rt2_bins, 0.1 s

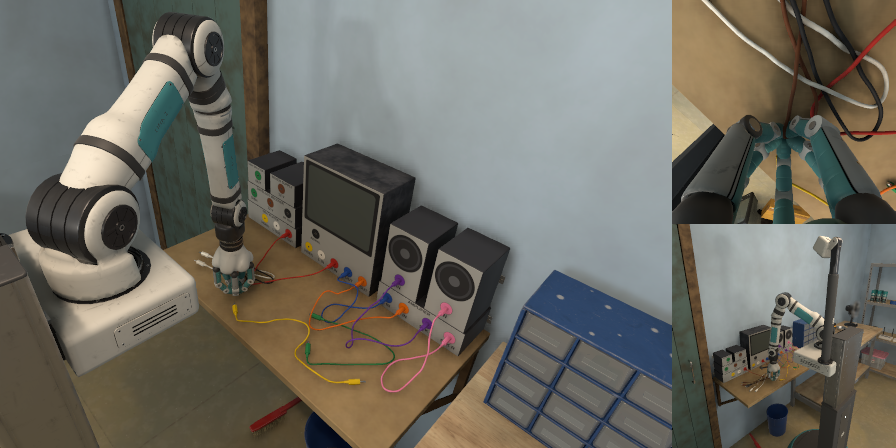R 408 160 24, 0 -1 -100, 7 -100 1, 3, tips 0 -10 144, 10 -4 143, 6 8 144, -5 7 143, -9 -3 143. Base. Camera -96 -623 853, 63 55 -55, 69 -72 7

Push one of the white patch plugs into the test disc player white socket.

0 126 124 131 128 128 133 255 128 128 128 128 128 128 128 128 128 128 128 128 128 128 128 128 128 128
